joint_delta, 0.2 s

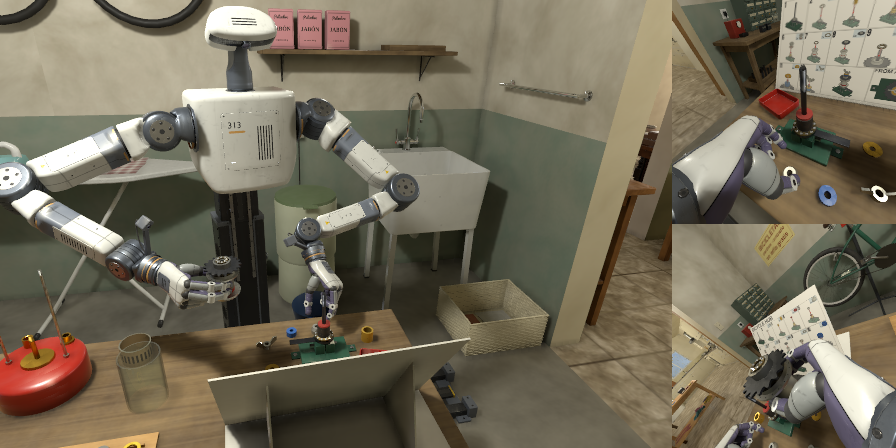R joints 7 74 -45 121 -112 -10 -108, 451 -178 998, 15 96 -22, 99 -17 -4, 32, tips 15 20 124, 23 67 125, 6 67 125, -10 43 56, -22 42 51. L joints 46 35 -99 119 -4 -84 138, 424 58 822, 23 -39 -89, -86 -51 0, 28, tips 15 -17 125, 15 -75 125, 6 -44 70, -10 -41 61, -22 -40 56. Torso joints 758. Base. Camera 1230 -329 1470, -81 44 -40, 47 88 1

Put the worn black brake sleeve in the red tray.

R499501501500501500499485t505535488i499483495m500481491r500500500l501499501 L568541510537567572420501t500500500i500499500m500501504r500500502l500500502 T501 B500500500
